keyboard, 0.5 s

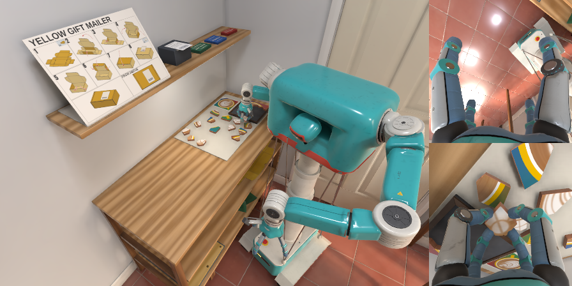R 151 911 1265, -3 99 13, -87 -9 49, 33, tips 0 -23 123, 23 0 122, 0 24 122, -23 0 122. L 158 845 421, 0 100 0, -64 0 77, 126, tips 0 73 123, 73 0 123, 0 -73 123, -73 0 123. Base. Camera 1797, -3 66 75, 100 5 0

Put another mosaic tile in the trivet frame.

R> d51 f1 w97 i2 e46 j9 x15 ring -1 0 1
